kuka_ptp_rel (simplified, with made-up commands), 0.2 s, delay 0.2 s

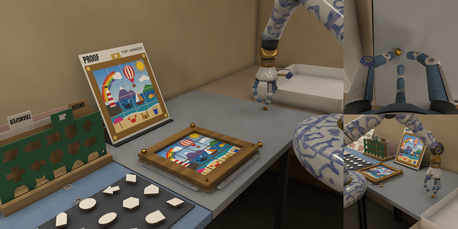R joints 17 51 -17 85 19 47 -120, 530 -254 871, 0 0 -100, 19 98 0, 31, tips 0 -24 147, 20 12 147, -21 12 147. Torso joints 577. Base. Camera -144 845 1321, 71 -60 -37, -66 -75 -6

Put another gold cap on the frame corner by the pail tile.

PTP_REL {A1 0.23, A2 0.43, A3 0.17, A4 -0.12, A5 0.04, A6 -0.33, A7 -0.13}
GRIP(31.2)
